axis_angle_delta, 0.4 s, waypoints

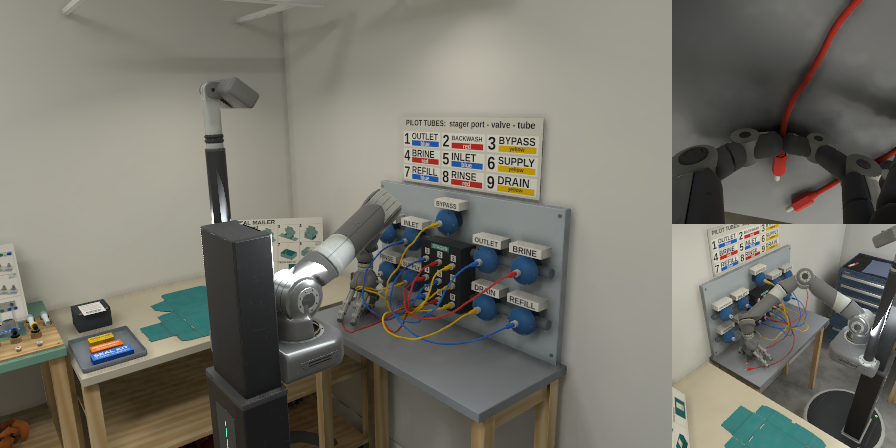R 568 345 3, -4 -1 -100, -96 -28 4, 0, tips 0 -13 157, 30 121 160, 0 7 159, -30 121 161. Base. Camera -611 -1155 810, 56 80 -23, 81 -58 -4

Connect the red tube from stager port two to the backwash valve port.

position: -0.1 0.0 -0.2; rotation: -0.27 0.96 -0.04 0.3; thumb: 0.0 1.1 -0.6; index: 0.0 -1.2 0.9; middle: 0.0 -1.9 -1.3; ring: 0.0 -0.9 0.7
base: 0.0 0.0 0.0
